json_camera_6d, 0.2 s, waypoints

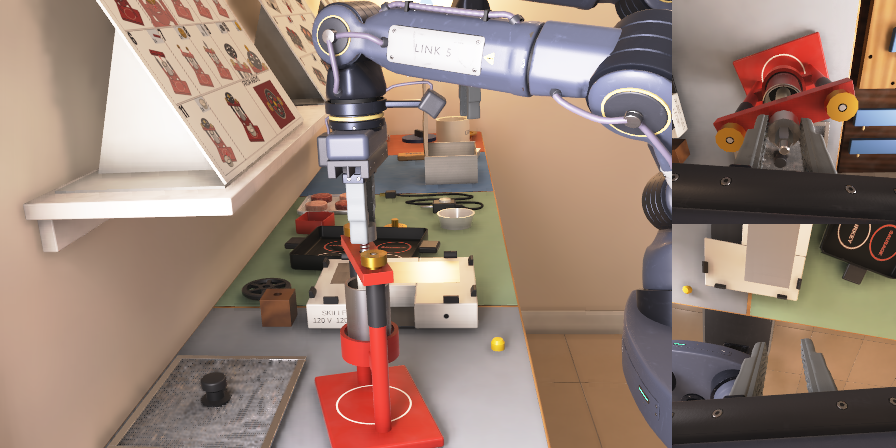R 225 -192 1238, 7 96 28, -11 -28 95, 32. L 32 5 868, 7 96 28, -25 29 -92, 29. Base. Camera 500, -7 -96 -28
{"right": {"position": [0.225, -0.192, 1.238], "rotation": [-0.991, 0.097, -0.090, -0.113, -0.276, 0.955], "gripper": 0.032}, "left": {"position": [0.032, 0.005, 0.868], "rotation": [0.966, 0.008, -0.257, -0.249, 0.288, -0.925], "gripper": 0.029}, "base": [0.000, 0.000, 0.000]}

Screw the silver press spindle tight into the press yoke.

{"right": {"position": [0.225, -0.192, 1.238], "rotation": [-0.991, 0.097, -0.090, -0.113, -0.275, 0.955], "gripper": 0.032}, "left": {"position": [0.032, 0.004, 0.867], "rotation": [0.967, 0.006, -0.255, -0.246, 0.288, -0.926], "gripper": 0.039}, "base": [0.000, 0.001, 0.000]}
